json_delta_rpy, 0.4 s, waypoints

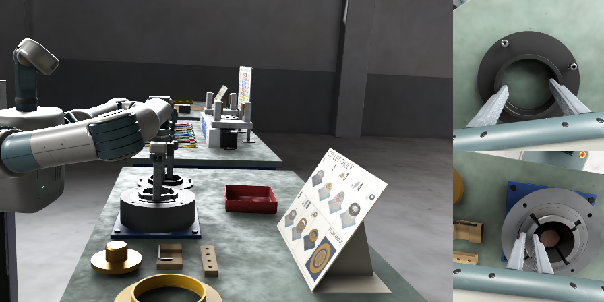R 479 -58 112, -1 0 -100, -18 98 0, 14. L 405 451 26, 0 0 -100, 14 99 0, 92. Base. Camera 756 -1365 520, -6 98 -20, 100 7 5

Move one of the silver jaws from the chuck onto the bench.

{"right": {"position": {"x": 40.5, "y": -6.1, "z": 81.4}, "rotation": {"roll": 0.1, "pitch": -0.3, "yaw": -6.6}, "grip": 0.00}, "left": {"position": {"x": -1.4, "y": -1.1, "z": 25.0}, "rotation": {"roll": 0.0, "pitch": 0.1, "yaw": 0.0}, "grip": 0.66}, "base": {"forward": 0.0, "left": -0.1, "turn_left": 0.0}}
